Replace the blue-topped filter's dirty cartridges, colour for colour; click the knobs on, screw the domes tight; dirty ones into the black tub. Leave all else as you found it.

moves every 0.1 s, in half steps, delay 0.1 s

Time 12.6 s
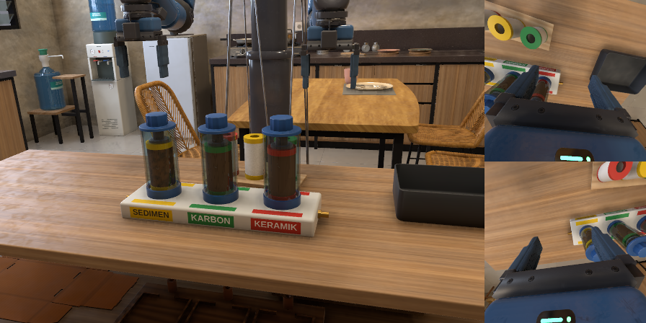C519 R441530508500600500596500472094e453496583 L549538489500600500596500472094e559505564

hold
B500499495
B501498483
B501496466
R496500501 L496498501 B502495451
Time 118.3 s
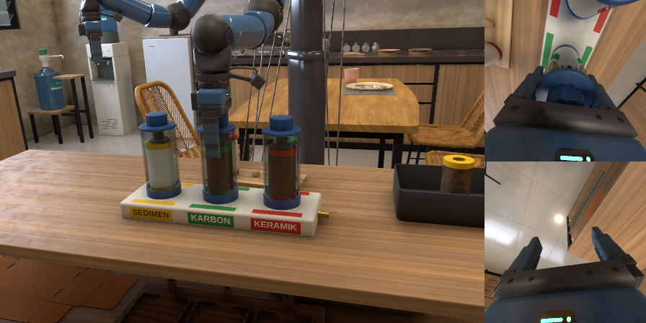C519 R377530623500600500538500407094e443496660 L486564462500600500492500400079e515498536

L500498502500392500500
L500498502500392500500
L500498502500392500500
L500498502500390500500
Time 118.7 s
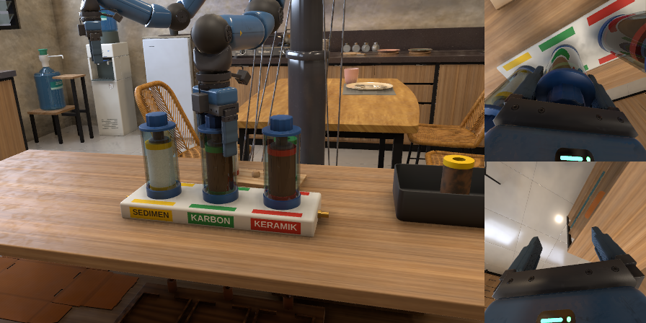C519 R377530623500600500538500407094e443496660 L486564462500600500568500427079e515498536

L500498502500392500500
L500498502500392500500
L500498502500392500500
L500498502500390500500
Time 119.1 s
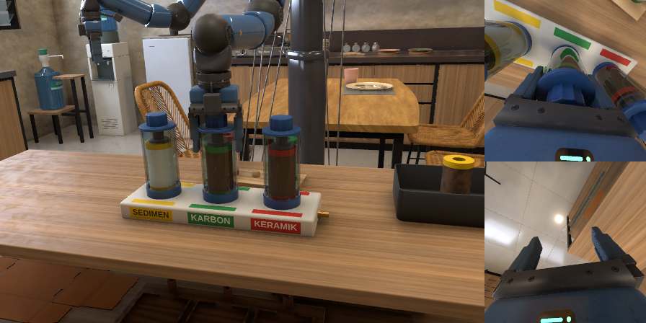C519 R377530623500600500538500407094e443496660 L486564462500600500600500500079e515498536

L500498502500390500500
L500498502500392500500
L500498502500392500500
L500498502500392500500
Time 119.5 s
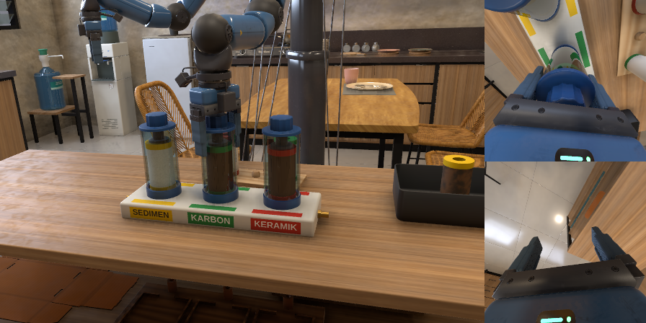C519 R377530623500600500538500407094e443496660 L486564462500600500567500574079e515498536

L500498502500392500500
L500498502500390500500
L500498502500390500500
L500498502500392500500
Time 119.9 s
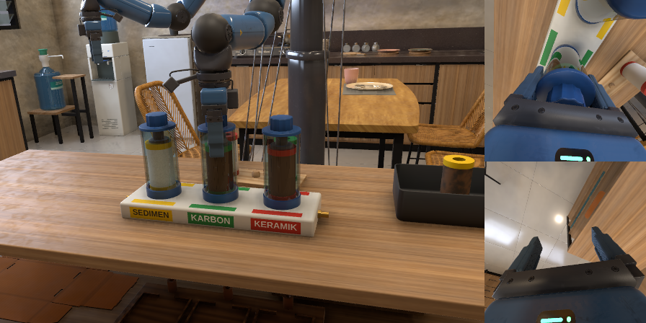C519 R377530623500600500538500407094e443496660 L486564462500600500491500600079e515498536

L498498500500392500500
L498498500500392500500
L500500500500416500500
L500500500500460500500
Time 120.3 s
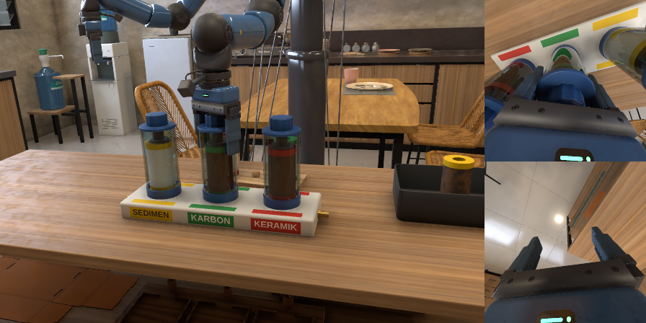C519 R377530623500600500538500407094e443496660 L486564462500600500422500563079e515498536

hold
hold
L500500500500500500512
hold
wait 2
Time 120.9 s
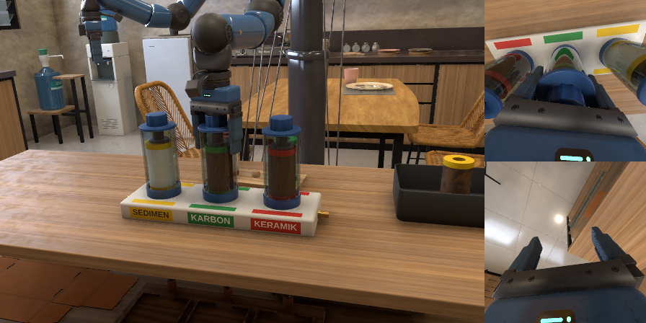C519 R377530623500600500538500407094e443496660 L486564462500600500416500555079e515498536

hold
L500498500
L500498500500508500500
L500498500500544500500
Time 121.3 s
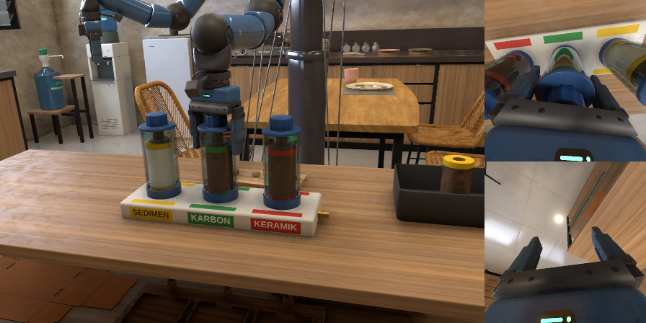C519 R377530623500600500538500407094e443496660 L486564462500600500416500555091e515498536

L500500502500584500500
L500500500500604500500
L500500500500606500500
L500498500500606500500
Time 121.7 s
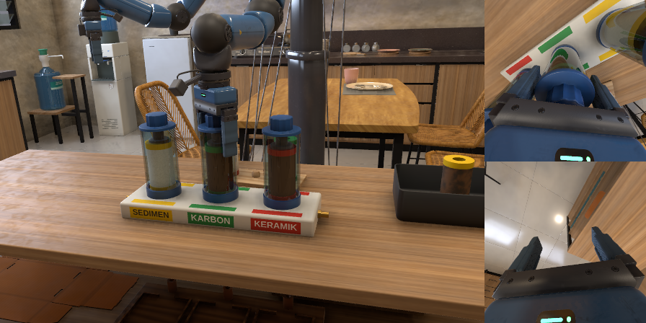C519 R377530623500600500538500407094e443496660 L486564462500600500456500590091e515498536

L500498502500606500500
L502500502500606500500
L502500500500606500500
L500500500500606500500
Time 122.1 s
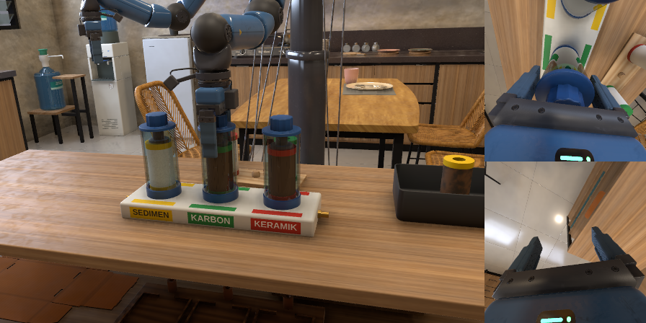C519 R377530623500600500538500407094e443496660 L486564462500600500535500594091e515498537

L500500500500606500500
L500500500500606500500
L500498500500606500500
L500498502500606500500
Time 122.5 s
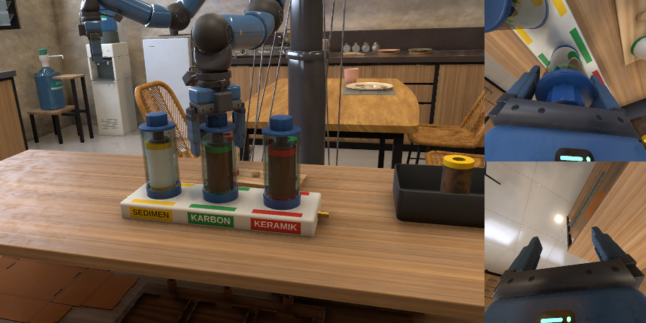C519 R377530623500600500538500407094e443496660 L486564462500600500592500540091e515498537

L500500502500606500500
L500500500500606500500
L502498500500608498500
L502498500500606498500
